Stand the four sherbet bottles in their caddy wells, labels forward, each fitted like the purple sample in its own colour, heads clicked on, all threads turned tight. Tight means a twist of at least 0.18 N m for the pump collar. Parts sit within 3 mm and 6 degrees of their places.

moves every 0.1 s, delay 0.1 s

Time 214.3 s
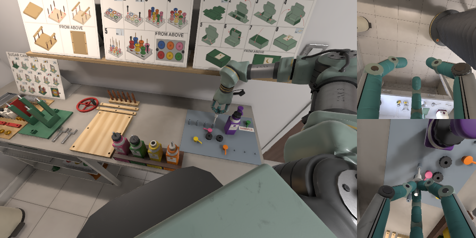C550 R554630377502600508461508408003t500492646i509505646m492505646e604546331 L379526241500600500588500548040t500528646i524486646m476486646e391490175 E475550

R500469499
R500460497i483491488
R495460494e501483497
R487467488
R473475478
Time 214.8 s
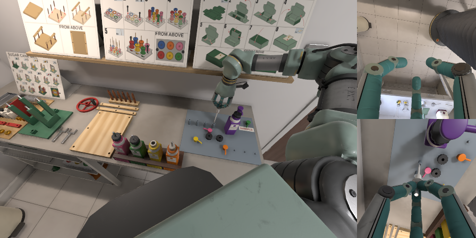C550 R553616376501600509461508408003t500492646i509505646m492505646e606540329 L379526240500600500588500548040t500528646i524486646m476486646e391490175 E475550

R460479469
R451479465
R447478465
R446477466e465481520
R446477466499501500500
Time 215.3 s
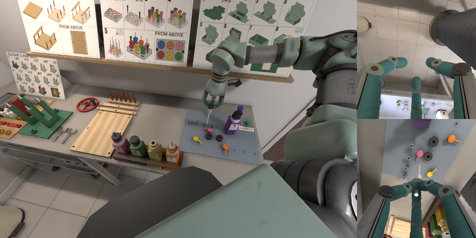C550 R534607363502600509461509408003t500492646i509505646m492505646e597534335 L379526241500600500588500548040t500528646i524486646m476486646e392490175 E475550

R445477466
R446478466
R446479466
R446478466499499501500
R446478466e444482512
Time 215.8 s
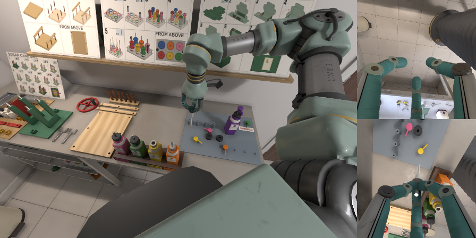C550 R513599350502600508460508409003t500492646i509505646m492505646e581528341 L379526241500600500588500548040t500528646i524486646m476486646e392490175 E475550

R446478466499500500500
R446478466499500500500
R446479466
R449481467
R453485470499500501500
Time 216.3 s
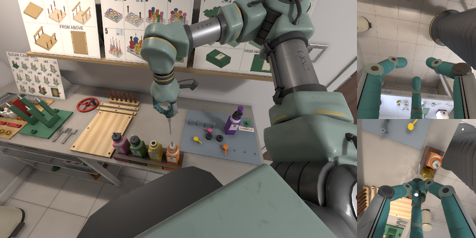C550 R488589335502600507460507408003t500492646i509505646m492505646e555520345 L379526240500600500588500548040t500528646i524486646m476486646e392490175 E475550

R464490476
R475494483499500501500
R488497491
hold
hold
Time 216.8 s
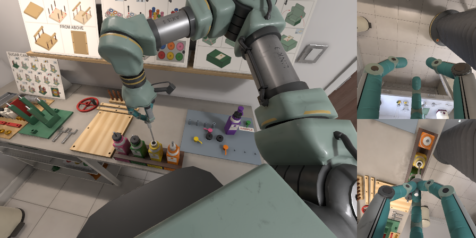C550 R473585325502600506460506408003t500492646i509505646m492505646e538518344 L379526240500600500588500548040t500528646i524486646m476486646e392490175 E475550

hold
hold
hold
hold
hold
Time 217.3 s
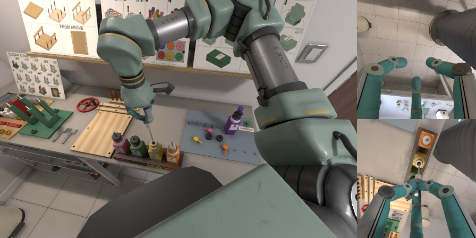C550 R473585325502600506460506408003t500492646i509505646m492505646e538518344 L379526240500600500588500548040t500528646i524486646m476486646e392490175 E475550

R503499500
hold
hold
Ri483491489m518492488
hold
hold
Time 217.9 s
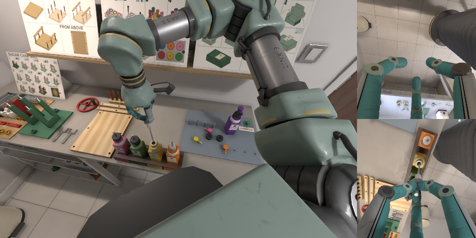C550 R473585325502600506460506408003t500492646i509505646m492505646e538518344 L379526240500600500588500548040t500528646i524486646m476486646e392490175 E475550

R501504499
R501509499
R501515499501500501500
R501518499
R502525499
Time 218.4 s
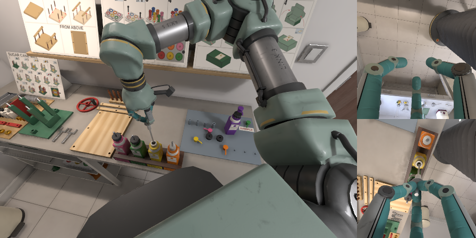C550 R473589325501600506460506408003t500492646i509505646m492505646e538521345 L379526240500600500588500548040t500528646i524486646m476486646e392490175 E475550

R502531500500500500500
R502539499
R501545499
R501548499
R501548499
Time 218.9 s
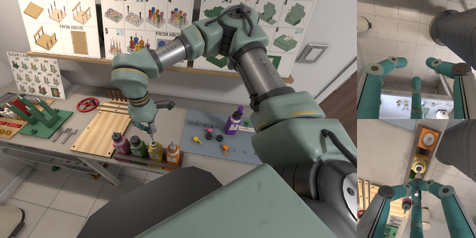C550 R473603325501600506460506408003t500492646i509505646m492505646e536529347 L379526240500600500588500548040t500528646i524486646m476486646e392490175 E475550

R501542499e492528503
R502534499e495520502
R502523500e496516501
R502515499e498512501
R501507499
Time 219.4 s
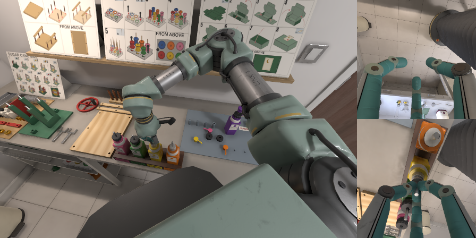C550 R473621325501600506460506408003t500492646i509505646m492505646e533541349 L379526240500600500588500548040t500528646i524486646m476486646e392490175 E475550

R501503499
R501500500
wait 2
Rt500507496i491495495m509495495
Rt500499500i499500500m501500500
Rt500498500i501501500m499501500
Rt500497500i502501500m498501500
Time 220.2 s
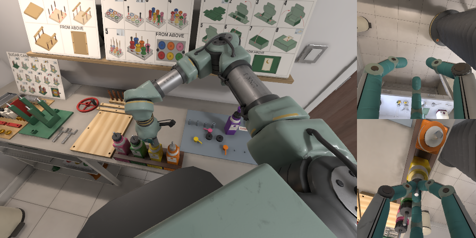C550 R473624325501600506460506408005t500490646i510505646m491506646e533543349 L379526240500600500588500548040t500528646i524486646m476486646e392490175 E475550

Rt500497500i503502500m497502500
Rt500497500m497502500
Rt500497500m498501500
hold
R501495499t500498500m499500500
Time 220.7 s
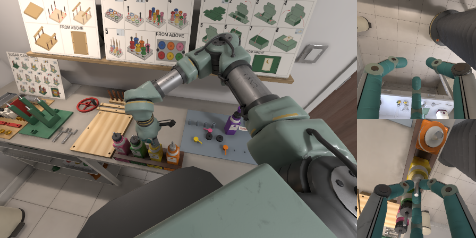C550 R473624325501600506460506408013t500486646i513507646m488507646e533543349 L379526240500600500588500548040t500528646i524486646m476486646e392490175 E475550

R501488499
R503480501500499500500t500491500i508504500m492504500
R507474503500497500500t500483500i515509500m485509500
R516477509500493500500t500483500i515509500m485509500
R527486516499488500500
